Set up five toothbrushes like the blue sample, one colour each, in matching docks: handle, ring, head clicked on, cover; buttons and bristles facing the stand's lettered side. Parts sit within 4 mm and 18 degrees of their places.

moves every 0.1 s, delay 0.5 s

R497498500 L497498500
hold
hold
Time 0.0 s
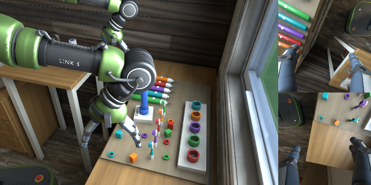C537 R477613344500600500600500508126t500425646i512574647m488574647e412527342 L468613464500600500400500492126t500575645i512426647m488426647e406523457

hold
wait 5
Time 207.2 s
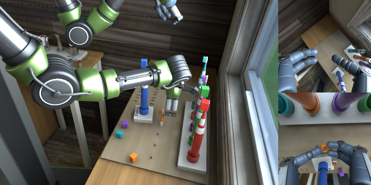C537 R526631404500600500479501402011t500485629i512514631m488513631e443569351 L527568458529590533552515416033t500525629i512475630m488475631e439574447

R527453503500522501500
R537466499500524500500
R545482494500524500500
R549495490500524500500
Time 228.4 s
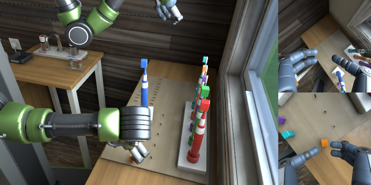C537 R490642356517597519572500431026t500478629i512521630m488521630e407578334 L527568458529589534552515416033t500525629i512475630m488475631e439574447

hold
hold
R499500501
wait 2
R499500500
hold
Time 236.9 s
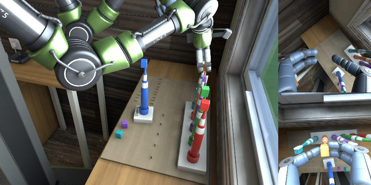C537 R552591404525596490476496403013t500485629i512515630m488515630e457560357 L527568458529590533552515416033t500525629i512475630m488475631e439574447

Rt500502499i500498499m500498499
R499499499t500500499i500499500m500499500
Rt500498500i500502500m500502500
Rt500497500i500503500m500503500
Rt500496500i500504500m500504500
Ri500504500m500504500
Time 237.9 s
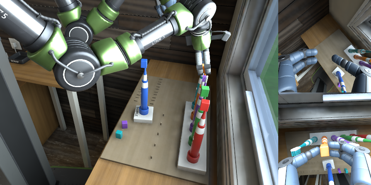C537 R552592404526596490476496403021t500481629i512518630m488518630e457560357 L527568458529590533552515416033t500525629i512475630m488475631e439574447

R492472500500500501500
R484466498501501503500t500500501
R469468494502502505500
R453475487503502506500
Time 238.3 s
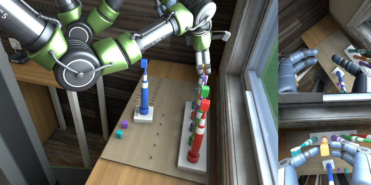C537 R552592404526596490476496403025t500478629i512520631m488521630e457560357 L527568458529590533552515416033t500525629i512475630m488475631e439574447

R440488481503502506500
R434502477502502506500
R433517475502502506500
R435529475502502505500
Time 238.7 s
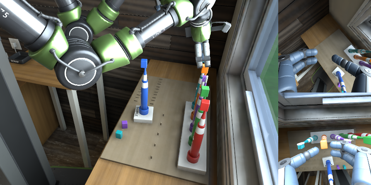C537 R548583404524597490475496403025t500478630i512521631m488521630e457560358 L527568458529590533552515416033t500525629i512475630m488475631e439574447

R439538476502501505500
R442544477502501505500
R445548480502501505500
R447551482502502505500
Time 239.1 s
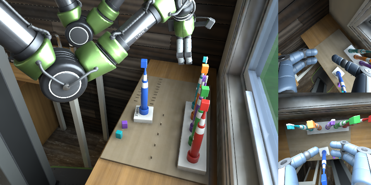C537 R526583397517598493473498404025t500478630i512521631m488521630e445568352 L527568458529590533552515416033t500525629i512475630m488475631e439574447

R450554484502502504500
R451556485502502504500
R453558487502501504500
R455560490502501505500
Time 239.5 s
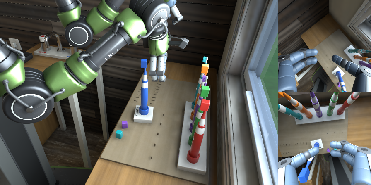C537 R509595391512599495472499404025t500478630i512521631m488521630e426575343 L527568458529590533552515416033t500525629i512475630m488475631e439574447

R458561492502501505500
R461562495502502505500
R467557497502502504500
R475549498502501503500
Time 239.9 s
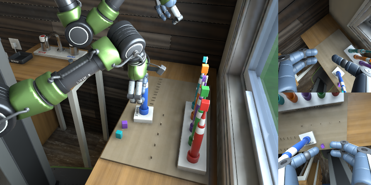C537 R494613386508600497470499405025t500478630i512521631m488521630e408578335 L527568458529590533552515416033t500525629i512475630m488475631e439574447

R485534499501501502500
R492519499
R497508500
hold
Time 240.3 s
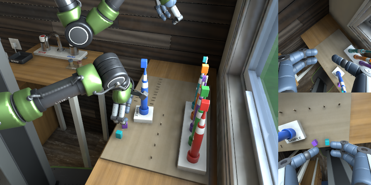C537 R481632384502600499469500405025t500478630i512521631m488521630e397577329 L527568458529589534552515416033t500525629i512475630m488475631e439574447

R499500500
hold
hold
hold
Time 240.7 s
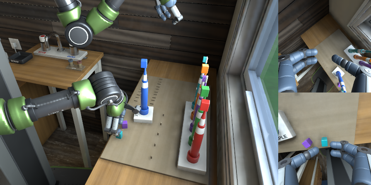C537 R477641384500600500468500405025t500478630i512521631m488521630e395577328 L527568458529589534552515416033t500525629i512475630m488475631e439574447

hold
R500500500
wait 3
R499505501
R500511501
R500517501501500500500
R500520500
R499518500
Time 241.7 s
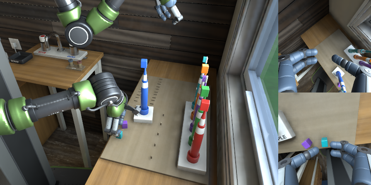C537 R477641384500600500468500405025t500478630i512521631m488521630e395577328 L527568458529589534552515416033t500525629i512475630m488475631e439574447

R499515500
hold
R499504500
hold
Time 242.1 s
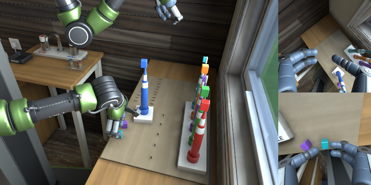C537 R478646384500600500468500405025t500478630i512521631m488521630e396577328 L527568458529589534552515416033t500525629i512475630m488475631e439574447

hold
hold
Rt500505500i500496500m500496500
Ri500495500m500495500
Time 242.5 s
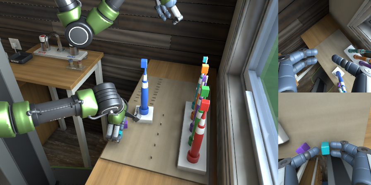C537 R478650384500600501468501405025t500478630i512521631m488521630e396577329 L527568458529589534552515416033t500525629i512475630m488475631e439574447

Rt500505500i500495500
Rt500505500i500495500m500495500
Rt500505500i500495500m500495500
Rt500501499i500499500m500499500
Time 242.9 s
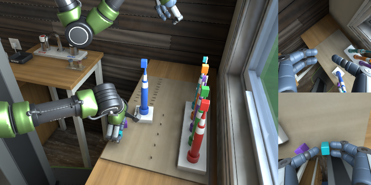C537 R478650384500600501468501405024t500479630i512520631m488520630e396577329 L527568458529589534552515416033t500525629i512475630m488475631e439574447

Rt500503497i500498498m500499498
Rt500505496i500497498m500497498
R499499500t500506496i500496497
R500492500i500496498m500496498
R503483500t500505498
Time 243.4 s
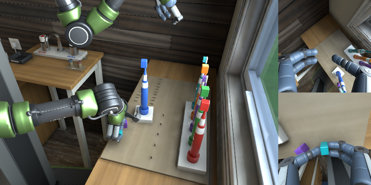C537 R478650384500600501468501405014t500484631i512515631m488515631e396577329 L527568458529589534552515416033t500525629i512475630m488475631e439574447

R510472500
R519462501
R529452504
R537446506500500499500
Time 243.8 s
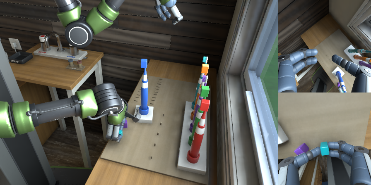C537 R477650384500600501468501405013t500485629i512515630m488516630e396577329 L527568458529590534552515416033t500525629i512475630m488475631e439574447

R543442509
R545442510
R546442513501500499500
R546444514501500498500
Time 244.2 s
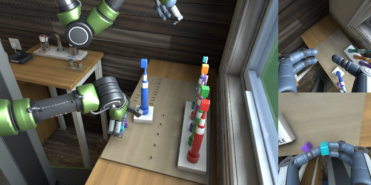C537 R481641385500600501468501405013t500485629i512515630m488516630e399577330 L527568458530589534552515416033t500525629i512475630m488475631e439574447

R547445517
R548447520500499498500
R550450523501499498500
R551452526501499498500
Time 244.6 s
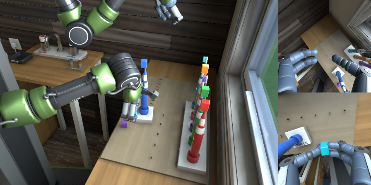C537 R495623388501600501468501405013t500485629i512515630m488516630e412578336 L527568458529589534552515416033t500525629i512475630m488475631e439574447

R552455529502499497500
R552458531502499497500
R553462534502499496500
R554466535502499495500
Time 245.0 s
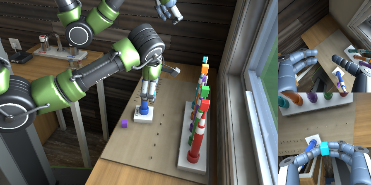C537 R513604394503600502468503405013t500485629i512515630m488516630e430574344 L527568458529589534552515416033t500525629i512475630m488475631e439574447

R555472536503498493500
R553477535505497490500
R545484529507496487500
R535491521508496485500
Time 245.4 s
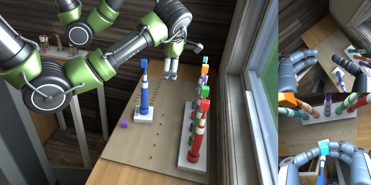C537 R528592403505600504469505405013t500485629i512515630m488516630e448567352 L527568458529589534552515416033t500525629i512475630m488475631e439574447

R522497511507496486500
R512501505507497488500
R504502501504498492500
hold
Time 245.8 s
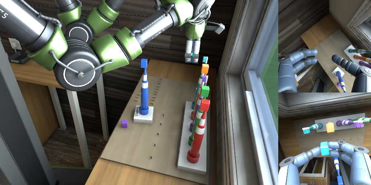C537 R546583414512599507472510405013t500485629i512515630m488516630e461557359 L527568458529589533552515416033t500525629i512475630m488475631e439574447

hold
hold
hold
hold
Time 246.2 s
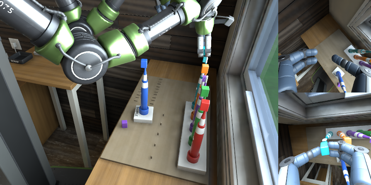C537 R554582419526595515478521405013t500485629i512515630m488516630e460558359 L527568458529590533552515416033t500525629i512475630m488475631e439574447

hold
hold
R498499498
hold
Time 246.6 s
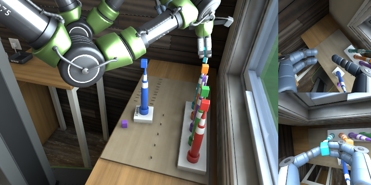C537 R554582419528595516479522405013t500485629i512515630m488516630e460558358 L527568458529590533552515416033t500525629i512475630m488475631e439574447

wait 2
R499501499502503502500
R499504499503505504500t500504499m500495498
R499506499503505504500
R499506499
R499504501
R499502502
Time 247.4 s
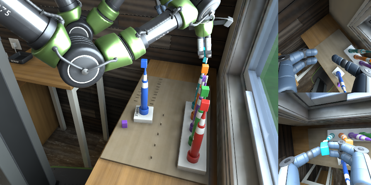C537 R554582419528595516479523405013t500485629i512515630m488516630e459558358 L527568458529590533552515416033t500525629i512475630m488475631e439574447

R501500502
R504499500499500501500
R505500500496500506500
R504502500492500512500
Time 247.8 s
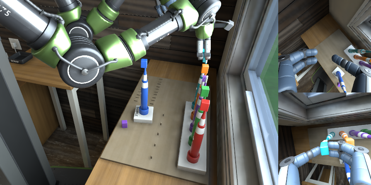C537 R554584419525595518474524407013t500485630i512515630m488515630e459558358 L527568458529590533552515416033t500525629i512475630m488475631e439574447

R503504501489500517500
R502507501488500518500
R500509501488500517500
R499511500489500515500
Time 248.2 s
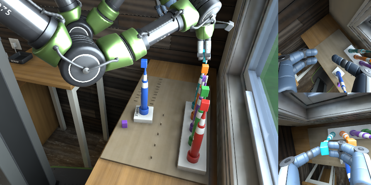C537 R555585420524596517473523406013t500485630i512515630m488515630e461557359 L527568458529590533552515416033t500525629i512475630m488475631e439574447

R497511499493500510500
R497510498496500506500
hold
hold
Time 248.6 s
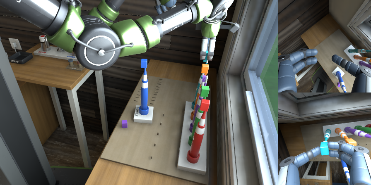C537 R556587420505600504471506405013t500485630i512515630m488515630e471546364 L527568458529590533552515416033t500525629i512475630m488475631e439574447

hold
hold
Rt500503498m500497498
Rt500501499i500499499m500499499
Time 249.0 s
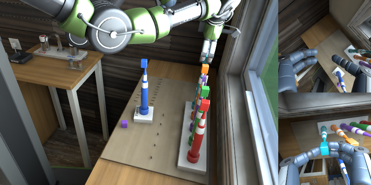C537 R556591420496600498471496404013t500485630i512515630m488515630e475541367 L527568458529590533552515416033t500525629i512475630m488475631e439574447

Rt500499500i500501500m500501500
Rt500498500i500502500m500502500
Rt500497500i500504500m500503500
Rt500496500i500505500m500504500
Rt500495500m500504500
hold
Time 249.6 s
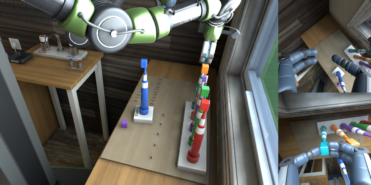C537 R556591420496600498471496404015t500484630i512515630m488516630e475540367 L527568458529590533552515416033t500525629i512475630m488475631e439574447

hold
hold
R499498499
R499489499
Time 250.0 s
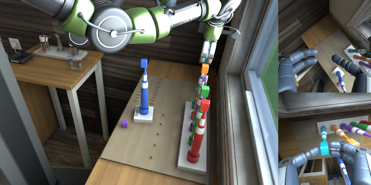C537 R556591420496600498471496404024t500479630i512520630m488520630e475541367 L527568458529590533552515416033t500525629i512475630m488475631e439574447

R499480499
R497476499500499499500
R493477498500497498500
R484478494500495496500
R473477490500494496500
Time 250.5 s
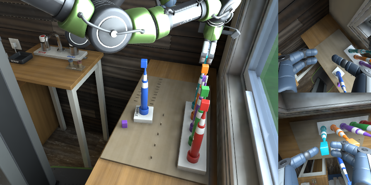C537 R556591420495600498471496404026t500477630i512521630m488521630e475540367 L527568458529590533552515416033t500525629i512475630m488475631e439574447

R459476484500493495500
R448477479500493496500
R440481475500493496500
R435487472500493496500
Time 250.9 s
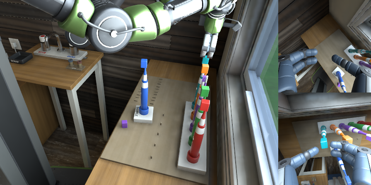C537 R554583420498600498473497404027t500477630i512521630m488521630e474542367 L527568458529590533552515416033t500525629i512475630m488475631e439574447

R433495471500493496500
R432502470500493496500
R434511470500493496500
R435519470500493496500
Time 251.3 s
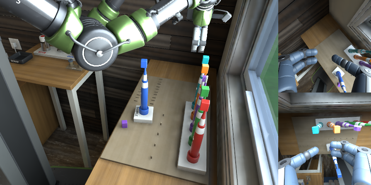C537 R540576414503600498480499402027t500477630i512521630m488521630e463554362 L527568458529590533552515416033t500525629i512475630m488475631e439574447

R438528472500493496500
R441535474500493496500
R445542477500493496500
R449548480500493496500
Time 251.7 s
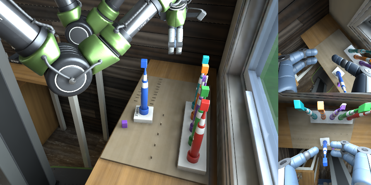C537 R520576405509600499488500401027t500477630i512521630m488521630e447566355 L527568458529590533552515416033t500525629i512475630m488475631e439574447

R455553484500493496500
R460558488500493496500
R465562493500493496500
R470565497500493495500
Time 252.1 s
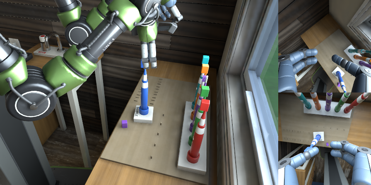C537 R501586397514599500496501400027t500477630i512521630m488521630e426575344 L527568458529590533552515416033t500525629i512475630m488475631e439574447

R475567501500494496500
R480568504500494496500
R486568507500495496500
R491565510500495497500
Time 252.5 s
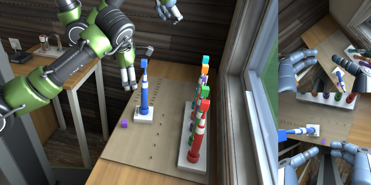C537 R487604393519598501504501400027t500477630i512521630m488521630e407578334 L527568458529590533552515416033t500525629i512475630m488475631e439574447

R496555509501497497500
R499542507501498498500
R500526504
R500513502
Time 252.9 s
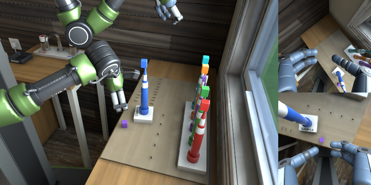C537 R481626394523597502510500401027t500477630i512521630m488521630e397577328 L527568458529589534552515416033t500525629i512475630m488475631e439574447

hold
hold
hold
hold
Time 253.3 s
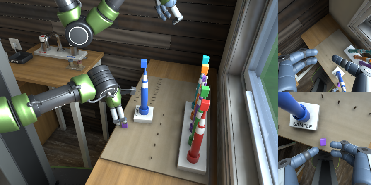C537 R480642396525597504513500401027t500477630i512521630m488521630e398577328 L527568458529590533552515416033t500525629i512475630m488475631e439574447

hold
R500499500
hold
R500500501
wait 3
R500504501500501500500
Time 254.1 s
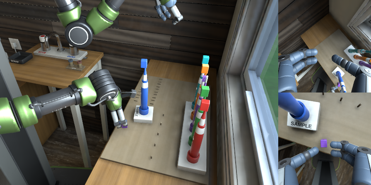C537 R480643397525597504513500401027t500477630i512521630m488521630e398577328 L527568458529590533552515416033t500525629i512475630m488475631e439574447

R501510502500503500500
R502516502
R504520501
R504518501
R503515500500501499500
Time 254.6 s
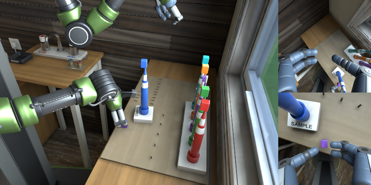C537 R481643397525597504513500401027t500477630i512521630m488521630e399577328 L527568458529589533552515416033t500525629i512475630m488475631e439574447

R501509500
hold
R500501500500500500500
hold
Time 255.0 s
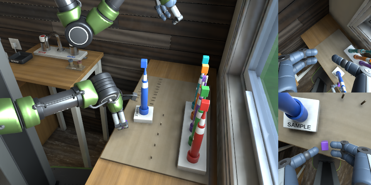C537 R482649397525597503511500401027t500477630i512521630m488521630e401577329 L527568458529589533552515416033t500525629i512475630m488475631e439574447

hold
hold
Rt500505499i500495500m500495500
hold
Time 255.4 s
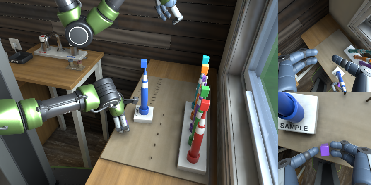C537 R482651398526597503510500400027t500477630i512521630m488521630e401577330 L527568458529589533552515416033t500525629i512475630m488475631e439574447

Rt500505499
Rt500505500i500495500m500495500
Rt500504500i500495500m500496500
Rt500499500i500498500m500498500
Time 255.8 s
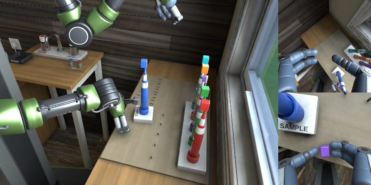C537 R483651398525597503510500401025t500478630i512520630m488521630e401577330 L527568458529590533552515416033t500525629i512475630m488475631e439574447

Rt500501499
Rt500504497i500498498m500498498
Rt500506497i500497498m500497498
hold
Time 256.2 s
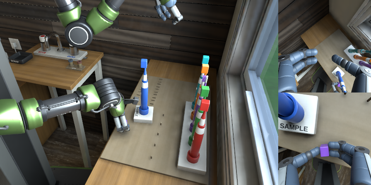C537 R483651398525597503510500401015t500483630i512515631m488515631e401577330 L527568458529589533552515416033t500525629i512475630m488475631e439574447

R499495499t500505498m500496499
R499486499
R502474497499501499500i500496498
R507461493498503499500m500496498
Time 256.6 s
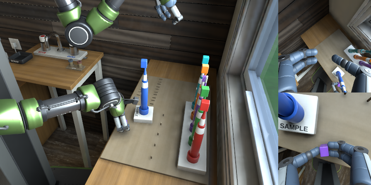C537 R483651398525597503510500401014t500484629i512515630m488515630e401577330 L527568458529590533552515416033t500525629i512475630m488475631e439574447

R515451488497504498500
R522444484497505498500
R529442482497505498500
R533442483497505498500
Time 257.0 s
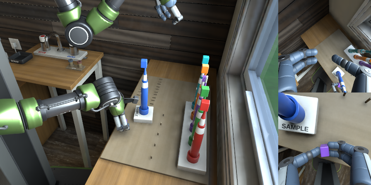C537 R483646397526597502510500400014t500484628i512515630m488515631e401577330 L527568458529589533552515416033t500525629i512475630m488475631e439574447

R537443484496505498500
R540444486496505498500
R544445489496505497500
R546447492496505497500
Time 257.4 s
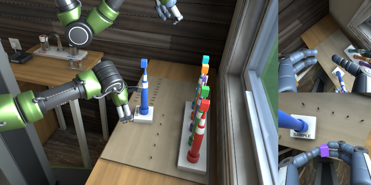C537 R489631393528596499505497400014t500484629i512515630m488515630e401577330 L527568458529589534552515416033t500525629i512475630m488475631e439574447

R548449495495506497500
R549451497495507497500
R552453499494508497500
R554455501494509496500
